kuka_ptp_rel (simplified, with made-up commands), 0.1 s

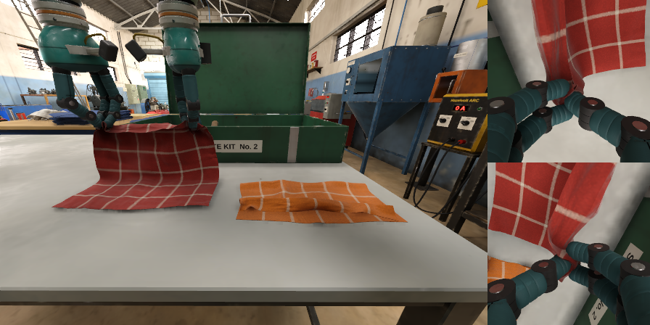R joints 124 22 -75 70 90 -90 51, 540 103 131, 12 1 -99, 91 41 11, 0, tips 0 -6 144, 12 6 146, -12 6 146. L joints 108 82 -71 104 -86 86 -150, 539 286 133, 11 1 -99, -95 30 -10, 0, tips 0 5 143, 12 -7 145, -12 -3 144. Torso joints 370. Base. Head 0 20. Camera 187 0 173, 94 0 -34, 0 -100 0

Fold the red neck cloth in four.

R: PTP_REL {A1 -0.25, A2 -0.74, A3 -0.10, A4 -1.96, A5 -0.07, A6 0.11, A7 -1.35}
L: PTP_REL {A1 -0.26, A2 -0.87, A3 -0.21, A4 -1.35, A5 -0.27, A6 -0.13, A7 -0.24}
